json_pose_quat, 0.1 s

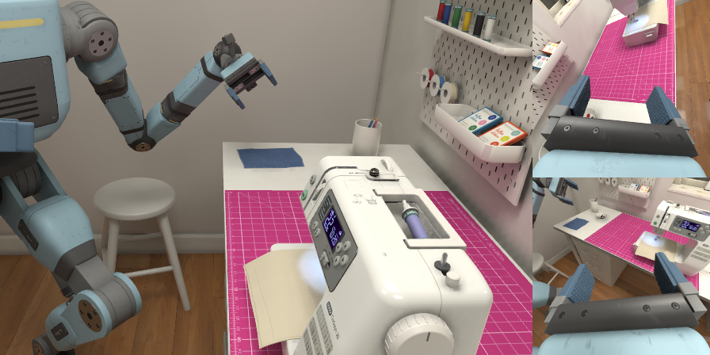R 474 -99 1066, 28 93 -21, 94 -23 26, 94. L 368 535 987, 89 -35 -30, -46 -67 -58, 88. Camera 1145 -382 1334, -56 70 -44, 77 64 5
{"right": {"position": [0.474, -0.099, 1.066], "rotation": [0.302, -0.558, -0.544, -0.549], "gripper": 0.094}, "left": {"position": [0.368, 0.535, 0.987], "rotation": [0.084, -0.700, 0.398, -0.587], "gripper": 0.088}}

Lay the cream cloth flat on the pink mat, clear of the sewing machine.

{"left": {"position": [0.403, 0.497, 0.973], "rotation": [0.139, -0.709, 0.423, -0.547], "gripper": 0.084}}
